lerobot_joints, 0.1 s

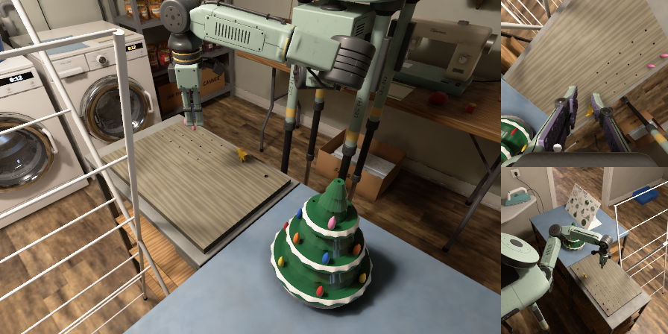R joints -45 112 72 107 -117 -100 -23, 642 -109 198, 0 1 -100, -72 -70 0, 24. Torso joints 604. Base. Camera 1077 446 591, -59 -49 -63, -64 77 1
{"j1.pos": -44.6, "j2.pos": 112.4, "j3.pos": 71.8, "j4.pos": 107.2, "j5.pos": -117.0, "j6.pos": -99.7, "j7.pos": -22.7, "grip.pos": 20, "t1.pos": 604.1, "forward.pos": 0.0, "left.pos": 0.0, "turn_left.pos": 0.0}

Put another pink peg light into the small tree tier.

{"j1.pos": -39.0, "j2.pos": 111.6, "j3.pos": 73.0, "j4.pos": 110.9, "j5.pos": -116.7, "j6.pos": -97.1, "j7.pos": -25.1, "grip.pos": 20, "t1.pos": 603.8, "forward.pos": 0.0, "left.pos": -0.1, "turn_left.pos": 0.0}
